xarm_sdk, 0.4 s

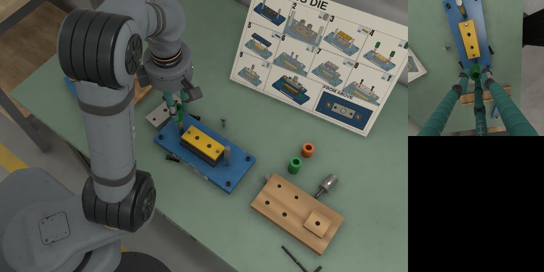R 470 39 147, 0 0 -100, -87 -49 0, 28. Camera 111 -365 970, 36 32 -88, 61 -79 -4
arm.set_servo_cartesian([469.9, 38.5, 147.0, -179.9, 0.2, -60.5])
arm.set_gripper_position(187)

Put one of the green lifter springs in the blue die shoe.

arm.set_servo_cartesian([469.9, 38.5, 123.1, -179.9, 0.2, -60.5])
arm.set_gripper_position(0)
